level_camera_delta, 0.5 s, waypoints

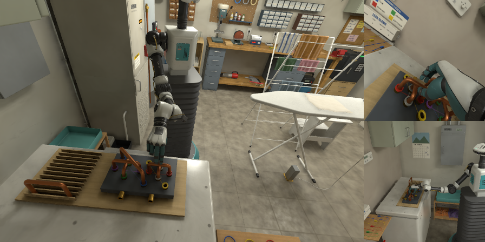R -48 566 460, -3 90 -43, -5 -43 -90, 19, tips 15 30 125, 24 64 126, 6 64 126, -10 40 63, -21 40 56. Base. Camera 695, 5 61 79, 100 -8 0

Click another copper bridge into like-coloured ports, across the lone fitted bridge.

R500498500508500500499t500503500i500497500m500497500r500500503l500499503 B500500500
